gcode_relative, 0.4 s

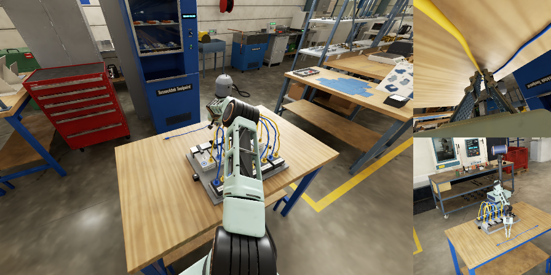R 737 -420 25, 43 -41 -80, 68 73 -1, 9. Base. Head -29 40. Camera -6 93 660, 67 -38 -64, -49 -87 0

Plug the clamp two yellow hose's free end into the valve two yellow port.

G91 G1 X-1.0 Y0.2 Z21.1 A0.3 B0.4 C-0.5 S0.0
